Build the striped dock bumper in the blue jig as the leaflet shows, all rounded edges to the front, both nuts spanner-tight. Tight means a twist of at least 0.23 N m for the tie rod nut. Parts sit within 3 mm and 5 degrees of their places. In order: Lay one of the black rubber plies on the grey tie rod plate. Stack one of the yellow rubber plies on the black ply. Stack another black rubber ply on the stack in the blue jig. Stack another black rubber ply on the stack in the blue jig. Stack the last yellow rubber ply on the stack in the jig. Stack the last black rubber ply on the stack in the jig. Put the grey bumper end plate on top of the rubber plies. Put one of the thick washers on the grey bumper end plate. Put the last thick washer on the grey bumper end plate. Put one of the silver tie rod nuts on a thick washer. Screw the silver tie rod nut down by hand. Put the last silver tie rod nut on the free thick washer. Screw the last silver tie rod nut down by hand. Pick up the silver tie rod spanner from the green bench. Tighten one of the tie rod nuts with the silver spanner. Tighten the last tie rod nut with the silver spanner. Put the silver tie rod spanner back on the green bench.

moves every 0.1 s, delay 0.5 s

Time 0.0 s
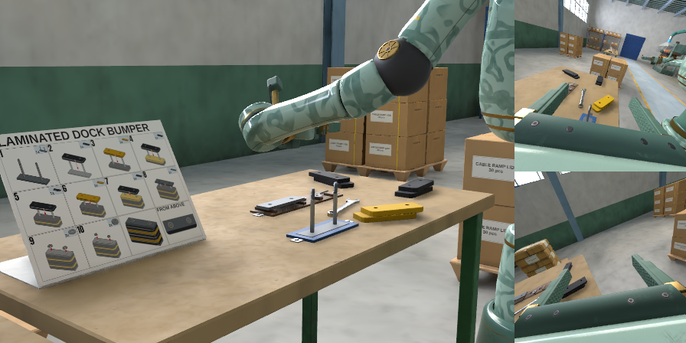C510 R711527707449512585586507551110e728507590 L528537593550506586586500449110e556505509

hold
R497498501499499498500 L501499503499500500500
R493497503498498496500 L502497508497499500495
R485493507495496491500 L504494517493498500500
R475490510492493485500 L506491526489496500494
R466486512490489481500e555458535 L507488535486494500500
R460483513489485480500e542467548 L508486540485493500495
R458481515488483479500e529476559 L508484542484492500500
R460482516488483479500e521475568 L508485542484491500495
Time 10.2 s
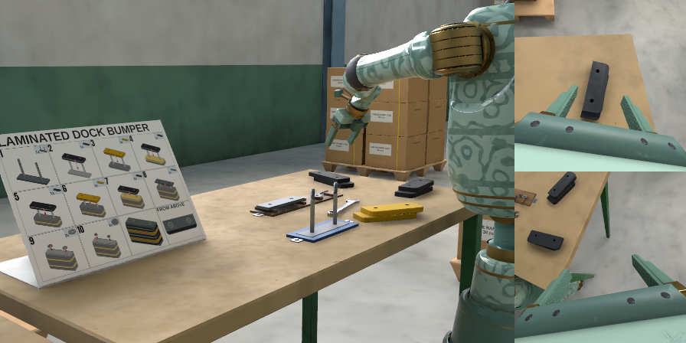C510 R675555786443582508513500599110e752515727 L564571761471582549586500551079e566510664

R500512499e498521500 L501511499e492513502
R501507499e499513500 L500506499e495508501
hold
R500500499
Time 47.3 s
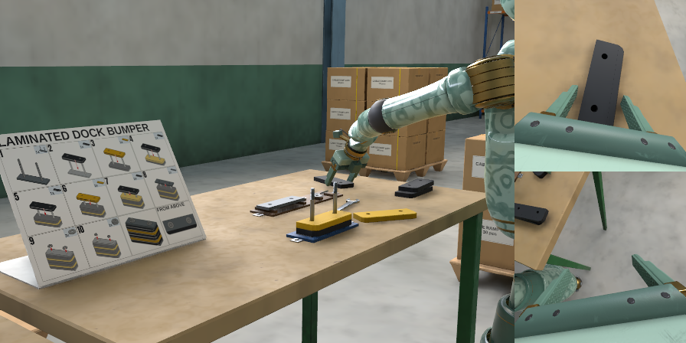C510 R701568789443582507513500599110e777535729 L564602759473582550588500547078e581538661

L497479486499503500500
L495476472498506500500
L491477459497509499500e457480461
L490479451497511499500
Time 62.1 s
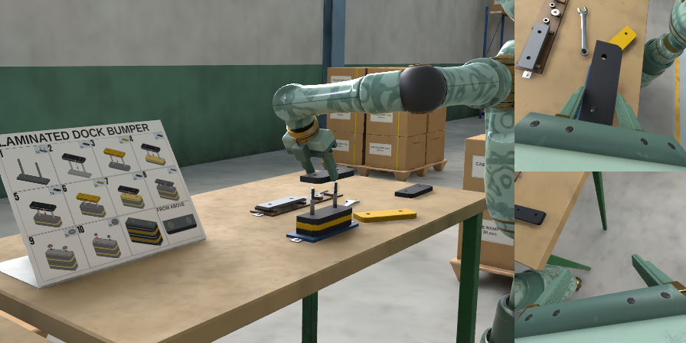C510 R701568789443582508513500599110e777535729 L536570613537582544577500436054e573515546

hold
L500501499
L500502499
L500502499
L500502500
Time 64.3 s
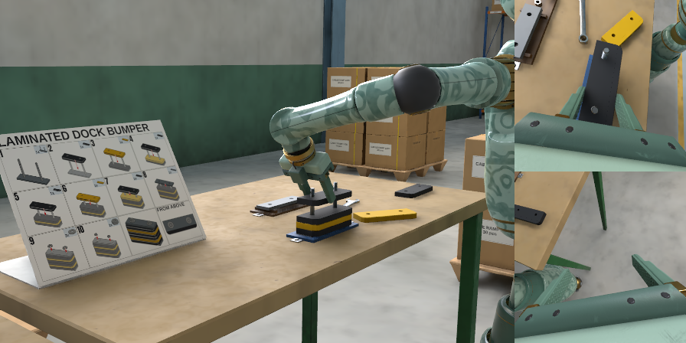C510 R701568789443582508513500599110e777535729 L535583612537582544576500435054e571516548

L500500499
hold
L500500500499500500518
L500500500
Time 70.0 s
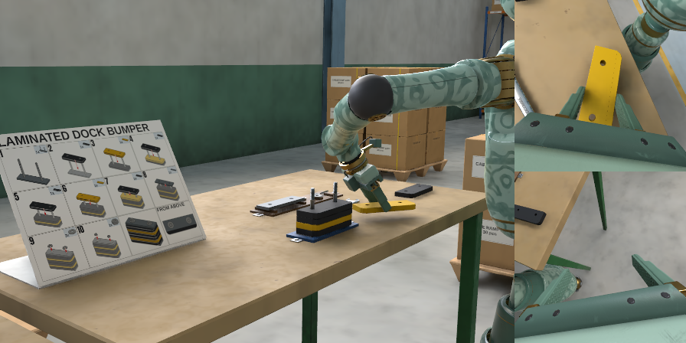C510 R701568789443582507513500599110e777535729 L578593647554582519533500406054e555521572

L460481468500485500500
L457490466500484500500
L457497465500483499500e513502484
L460500467501484499500e510503488
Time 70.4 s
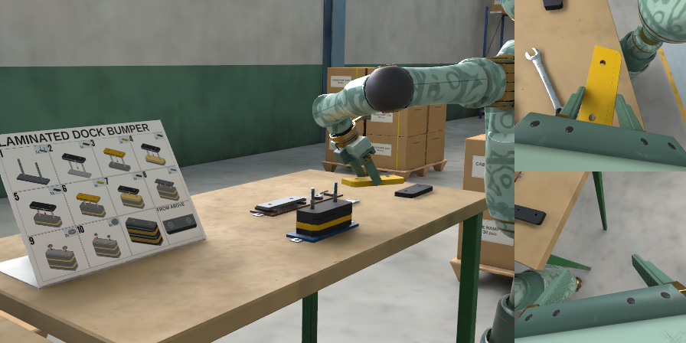C510 R701568789443582507513500599110e777535729 L568575639550583525545500411054e562516560

L464502471501486499500e507502493
L475506480500491500500e502500497
L487509489500495500500e499500500
L495507496e499500500
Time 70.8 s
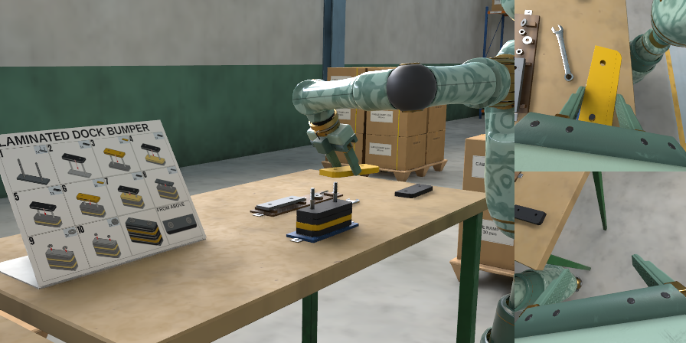C510 R701568789443582508513500599110e777535729 L551568626543583536564500423054e570515549

Le499501500
hold
hold
hold
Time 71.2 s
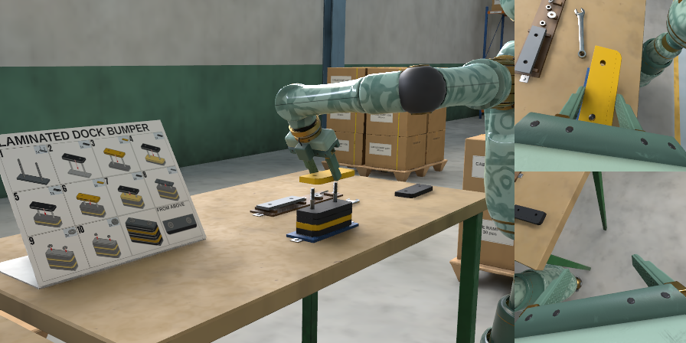C510 R701568788443582508513500599110e777536729 L538570615537582544576500435054e573516546

L500501499
L499503498
hold
L500501499
L501501500
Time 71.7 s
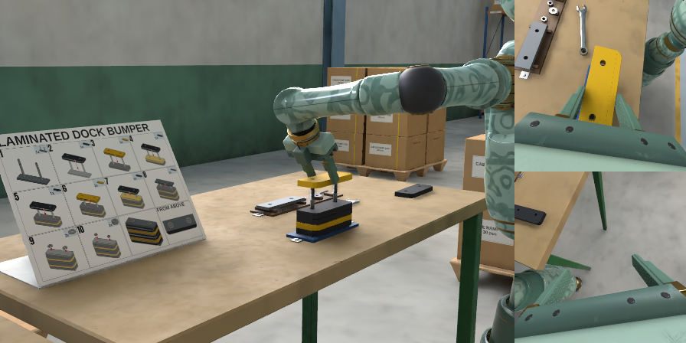C510 R701568789443582508513500599110e777536729 L538571615537582544577500436054e573516546

L501502500
L500503500
L500503500
hold
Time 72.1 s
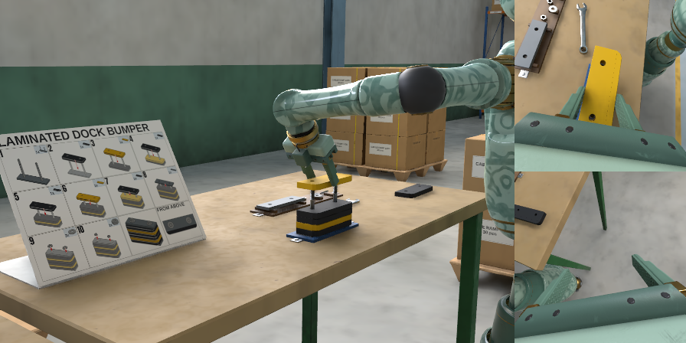C510 R701568789443582508513500599110e777536729 L537573614537582544577500436054e573516546

hold
hold
L500506499
L500513499
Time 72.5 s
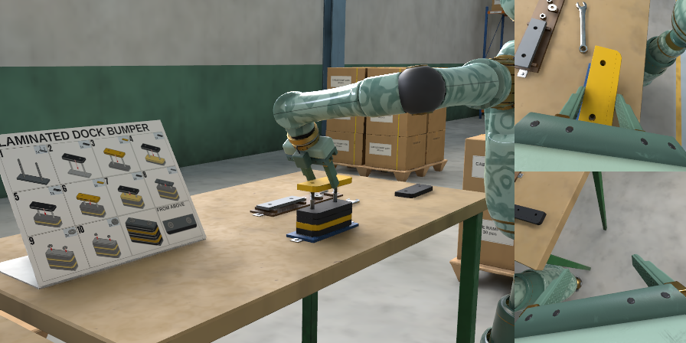C510 R701568789443582508513500599110e777536729 L537574614537582544577500436054e573516546

L500520499
L500523499
L500519499
L500519498
hold
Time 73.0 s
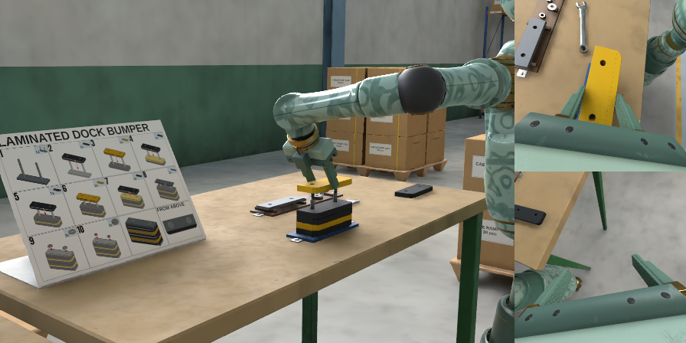C510 R701568789443582508513500599110e777536729 L537575614537582544577500436054e573516546

hold
hold
hold
L500501500500500501518
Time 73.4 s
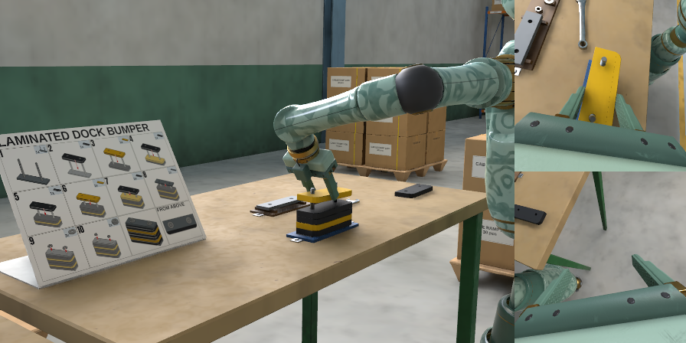C510 R702568789443582507513500599110e777536729 L537581614537581545576501436054e572516547

hold
L500500500499500500500
hold
L499499499
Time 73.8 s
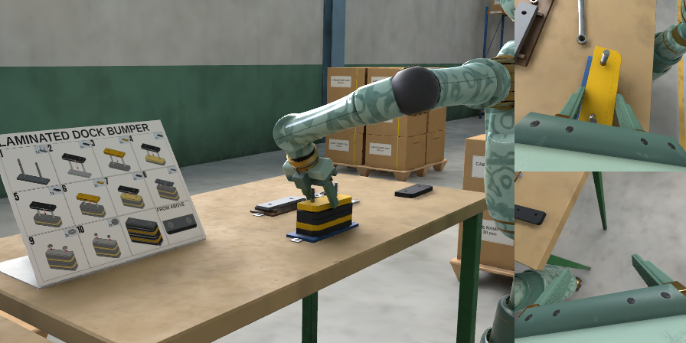C510 R701568789443582508513500599110e777536729 L537585614537581544577500436054e571516548

L497495496
L495489493
L490479488
L489473487
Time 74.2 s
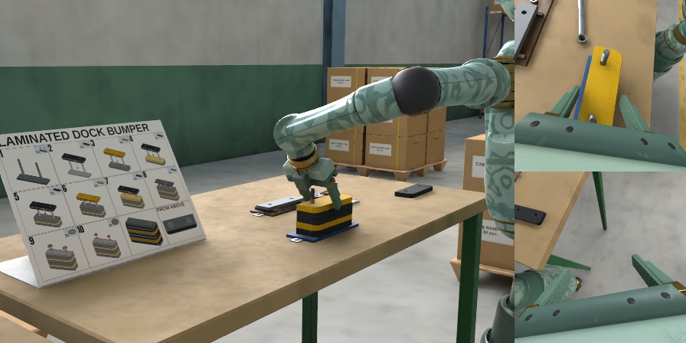C510 R701568789443582508513500599110e777536729 L537586614537582544577500436072e571516548

L503478506
L520488528501500499500
L529497541
L532503543500499500500
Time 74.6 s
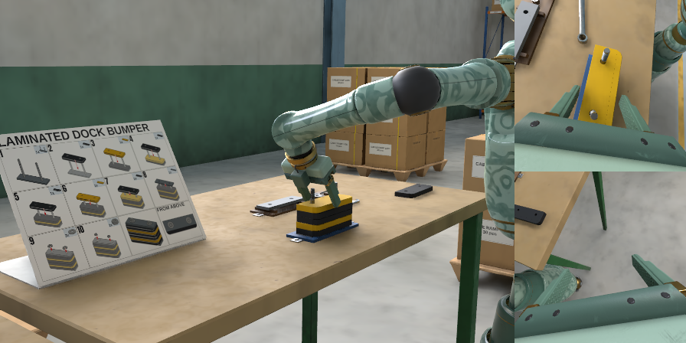C510 R701568789443582508513500599110e777536729 L536583613537582544577500436072e571516548

L532505543
L533505543501499500503
L533505544
L533505544
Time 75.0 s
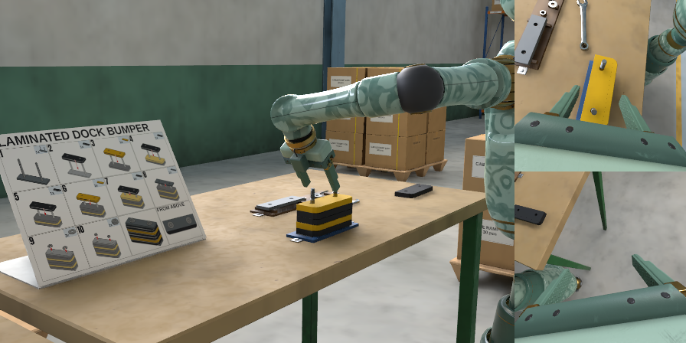C510 R701568788443582508513500599110e777536729 L537575615537582544577500436072e572515547

L533505544
L533505544e480500528
L533505544e479496533
L533505544e480499536
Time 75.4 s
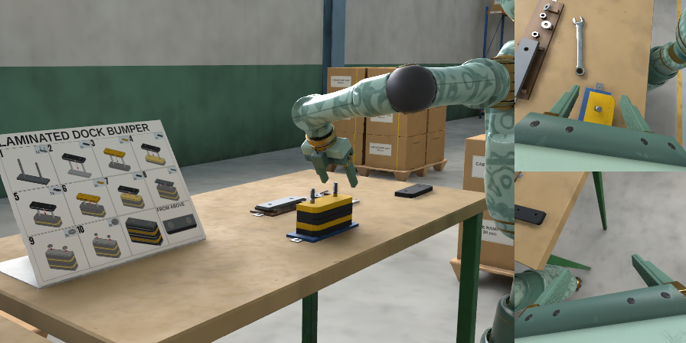C510 R701568789443582508513500599110e777536729 L551577634537582544577500437075e569516550

L532505543500499500500e481501541
L533505544
L533505543
L534505543
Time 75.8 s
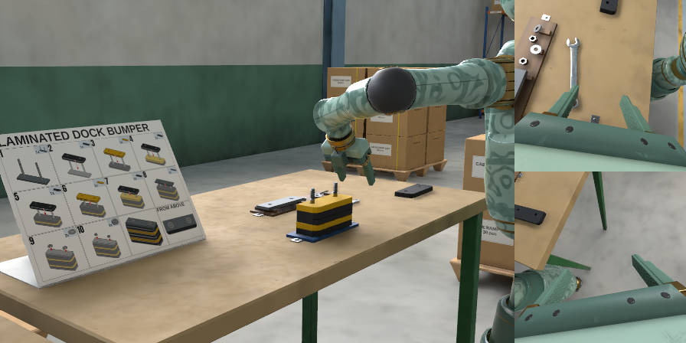C510 R701568789443582507513500599110e777535729 L564579652537582544577499437075e561517560

L533505543501499500500
L532505544
L533505544
L534505544501500500503e504504556
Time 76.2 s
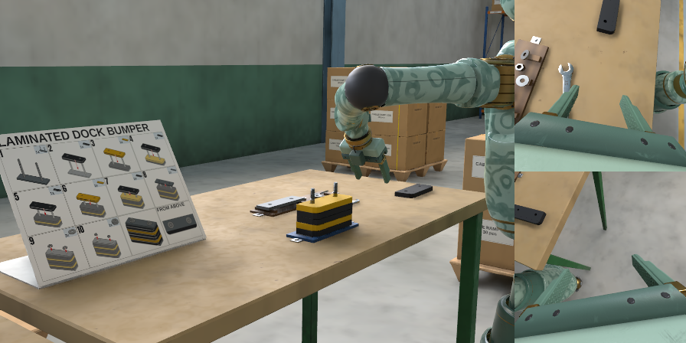C510 R701568789443582508513500599110e777536729 L578582671536582544578499437075e553516578

L533505543
L532505542
L530505540501499500500
L526504536
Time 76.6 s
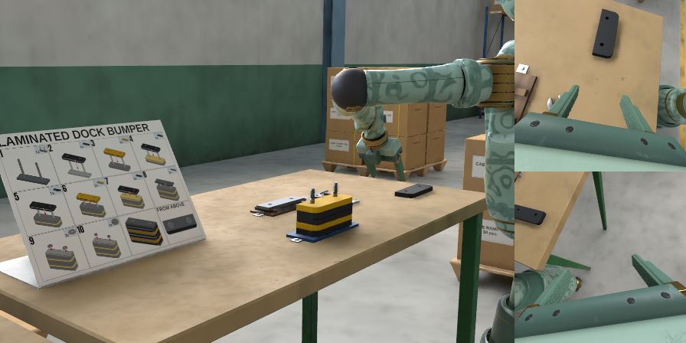C510 R701568789443582508513500599110e777535729 L592584690536582544578499438075e549518600

L519503526
L512502515
L505501507
hold
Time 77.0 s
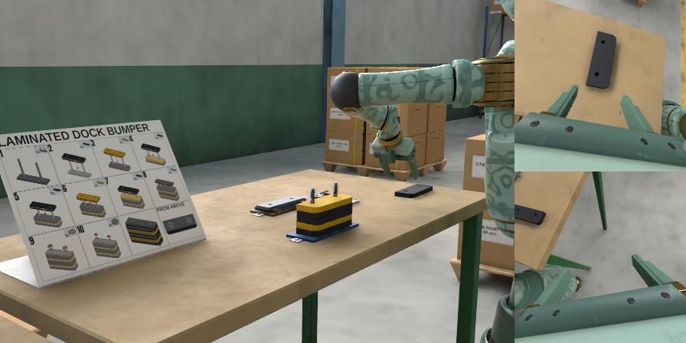C510 R701568789443582508513500599110e777535729 L606586708536582544578499438078e552521623

hold
hold
L501504501
L502510502
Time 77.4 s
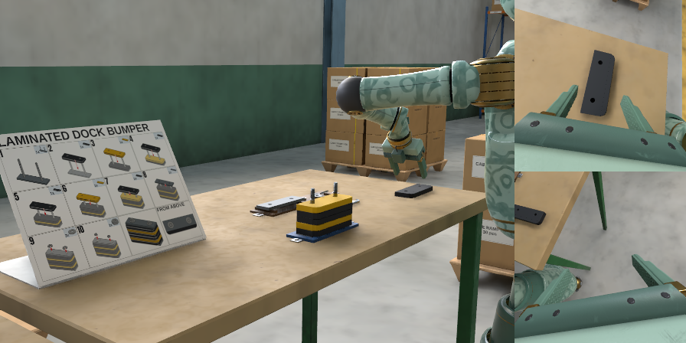C510 R701568789443582508513500599110e777535729 L614588720536582545579499438078e557523636

L503518504
L504524505
L503522504
L501517502
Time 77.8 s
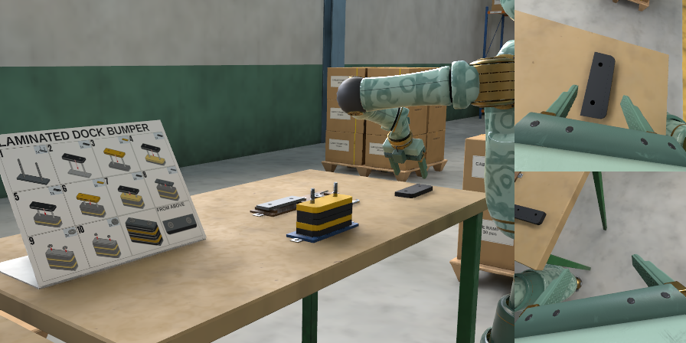C510 R701568789443582508513500599110e777535729 L614588721536582545579500438078e557524637

L501512500
L501509499
L500505500
hold
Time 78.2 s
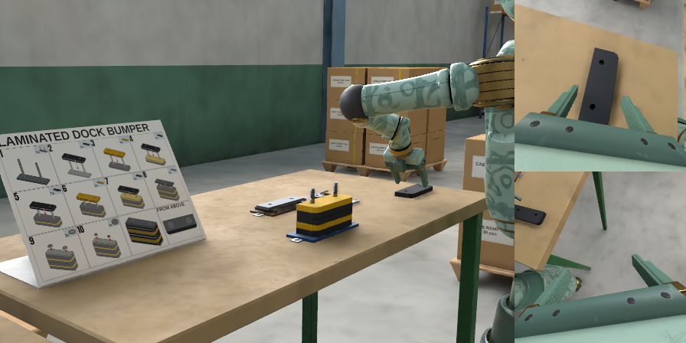C510 R701568789443582508513500599110e777535729 L616597723536582545579500438078e559528639

hold
hold
L500500499500500501471
hold
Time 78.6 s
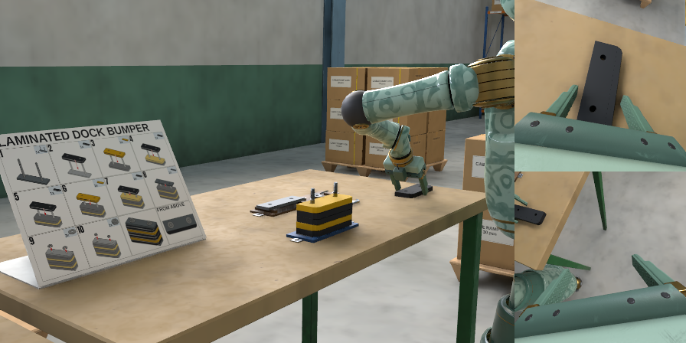C510 R701568789443582508513500599110e777535729 L616601723536582545579500438078e560532640

L500499500
hold
L500496500
L500489500500500499500
L496482494500500499493e493486494
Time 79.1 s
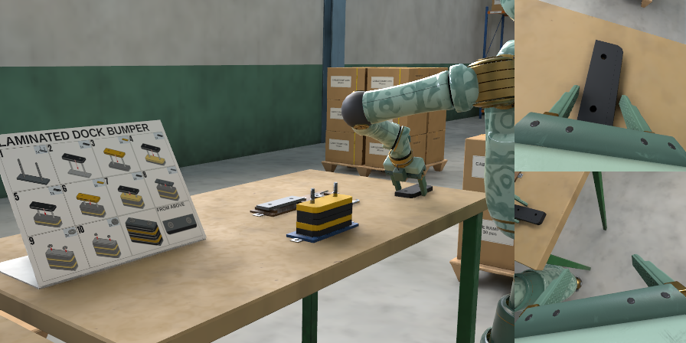C510 R701568789443582508513500599110e777535729 L616602723535582545579501438059e560532640

L488477483
L480475472500500500504
L473476463
L470478458
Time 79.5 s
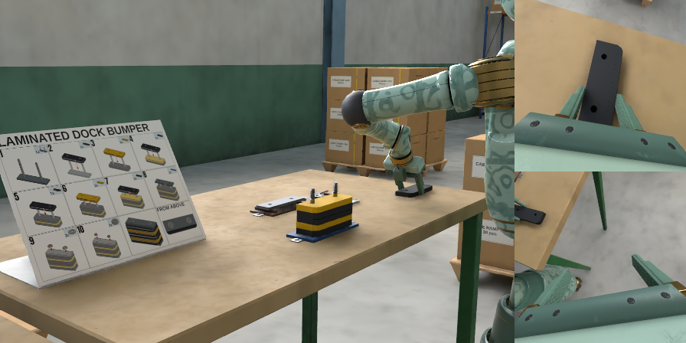C510 R701568789443582507513500599110e777535729 L616601723535582545579500438054e560532640

L469479457500501500500
L469479457
L469479457
L469480457
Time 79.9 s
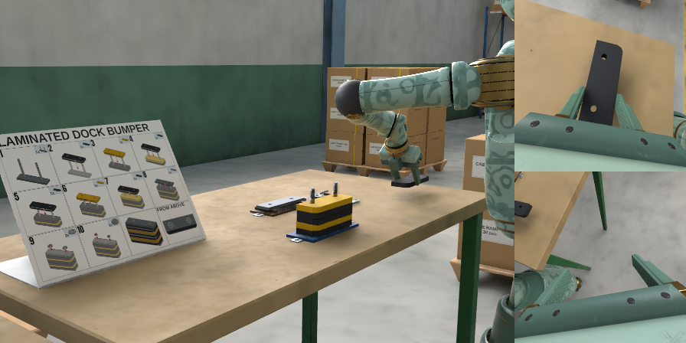C510 R701568789443582507513500599110e777536729 L610591715535582546579500438054e555525633

L468480457e504488446
L468481457
L468482456499501500500
L468486455
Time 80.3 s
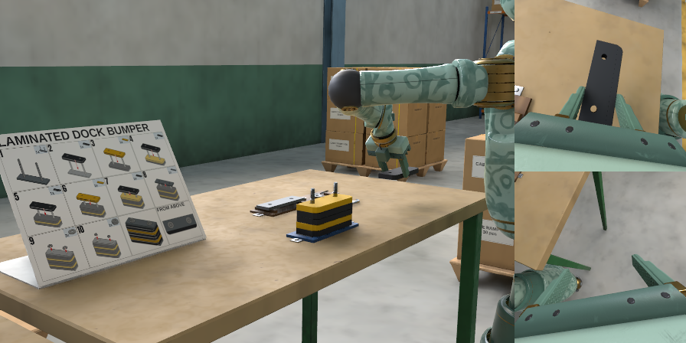C510 R701568789443582507513500599110e777536729 L596582696535582546578501438054e549519610

L467488455
L466491455
L466493454500501500500
L466496453
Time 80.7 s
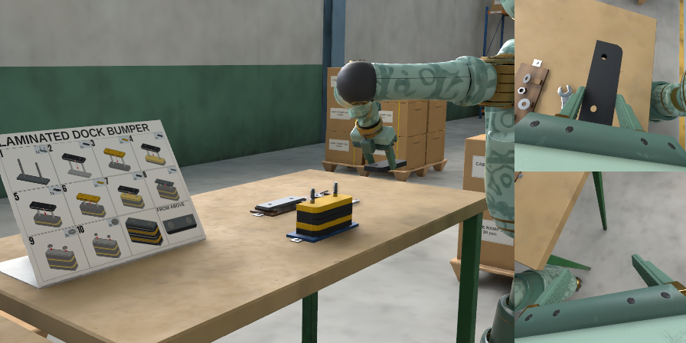C510 R701568789443582508513500599110e777535729 L583574678536582545578500438054e551514586

L466499453
L465500453
L465500454e517504481
L466500454499501500500e515505485
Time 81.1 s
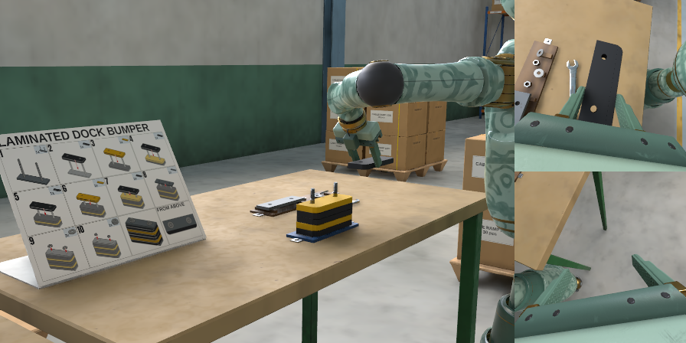C510 R701568789443582507513500599110e777535729 L569569659536582545578500437054e558514565

L466500453e511503489
L467501455e508501493
L470502458e505501495
L476505467
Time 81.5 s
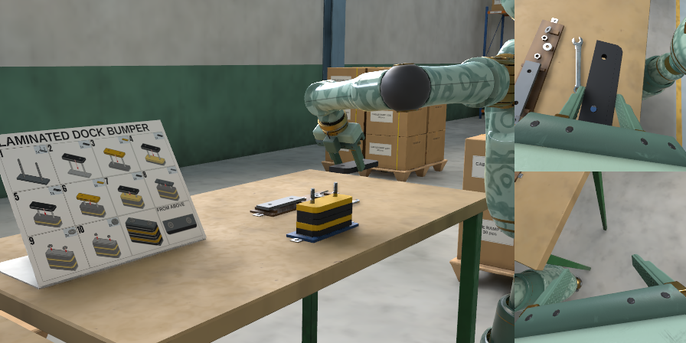C510 R701568789443582508513500599110e777535729 L555568639537581545577501436054e568515552

L485508480
L494508491
hold
L500500499
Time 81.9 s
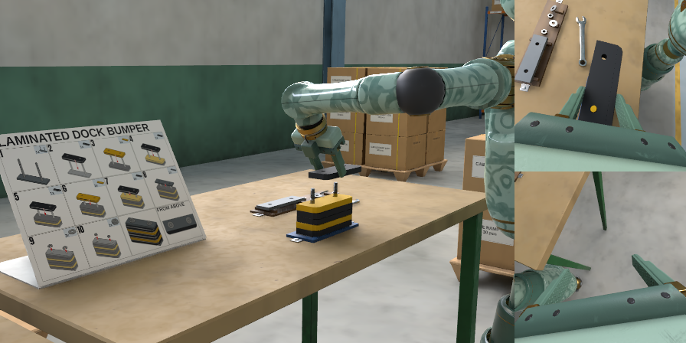C510 R701568789443582508513500599110e777535729 L541569620537581545577500436054e573516546

hold
hold
L500500499
L499502498
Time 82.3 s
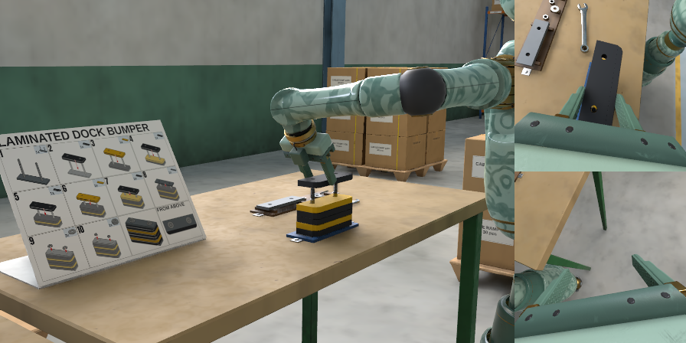C510 R701568789443582508513500599110e777536729 L536572612537582544577500436054e573517546

L499503498
L500502499
L500501499
L500502500
L500503500
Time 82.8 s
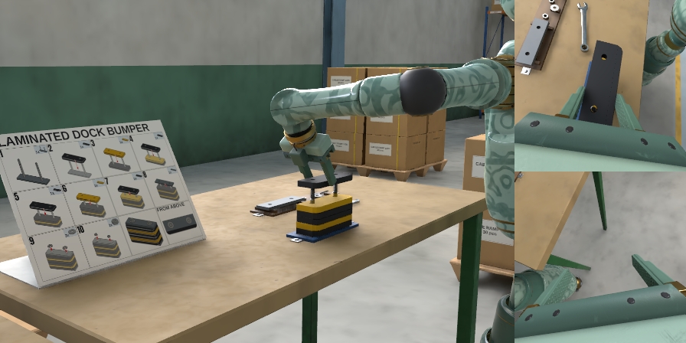C510 R701568789443582508513500599110e777536729 L535572612537582544577500436054e573517546

L500503500
L500502500
hold
hold
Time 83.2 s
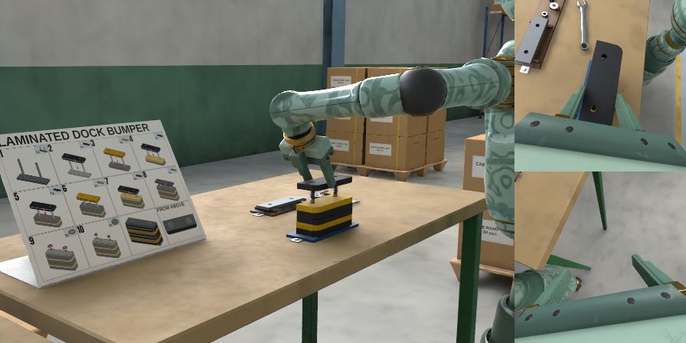C510 R701568789443582508513500599110e777536729 L535573612537582544577500436054e573517546

hold
L501504499
L501509499
L501513500
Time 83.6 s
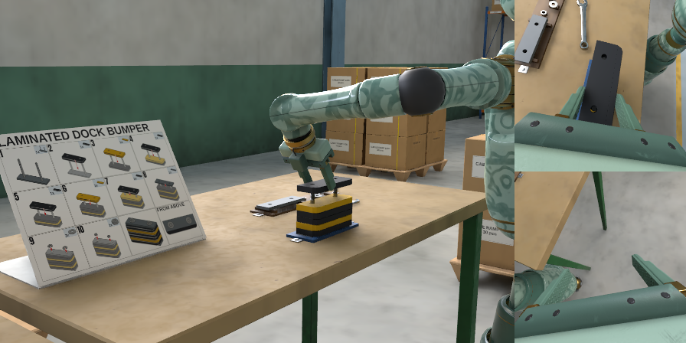C510 R701568789443582508513500599110e777536729 L535574612537582544577500436054e573517546

L501515500
L500513500
L500508499
L500503499
L500501499499500500500
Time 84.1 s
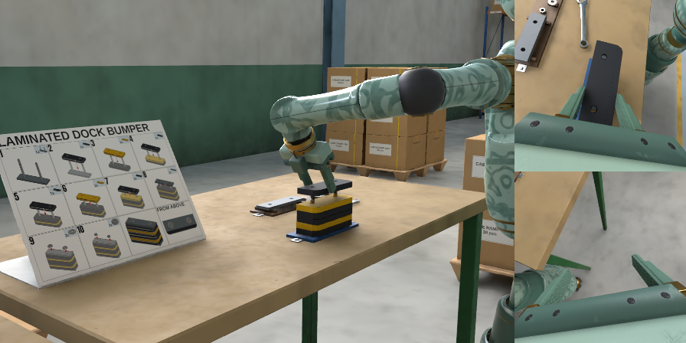C510 R701568789443582508513500599110e777536729 L535577612537582544577500436054e573517546

hold
hold
L500501499499500500518
hold
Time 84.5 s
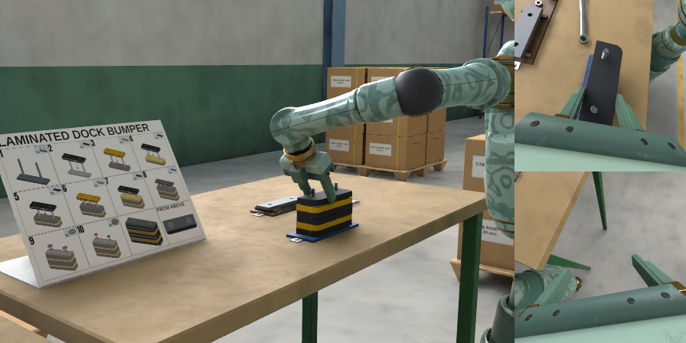C510 R701568789443582508513500599110e777536729 L535582612537581545577500436054e572517547

hold
hold
L499497499
L496493496
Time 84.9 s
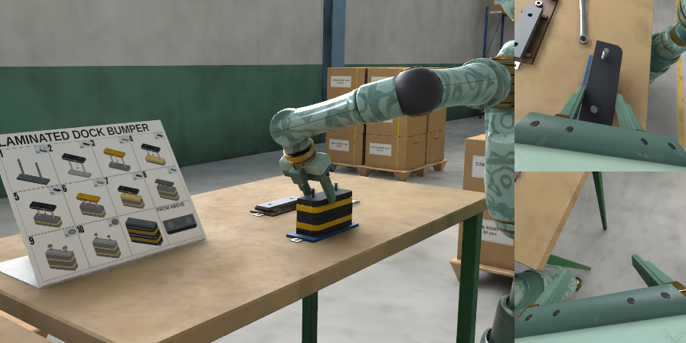C510 R701568789443582508513500599110e777536729 L535582612538581545577500436054e572517547

L491485490
L486475484500499500500
L485467489500495500500
L489461504500489500500
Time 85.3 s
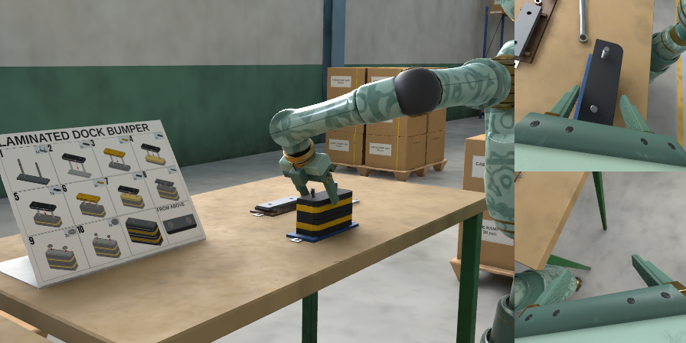C510 R701568789443582508513500599110e777536729 L535582611538581545577500436072e572517547

L496463518500486500500
Re500499500 L501470526499485501500e504503497
L503479524500487500500
L503486517501491500500
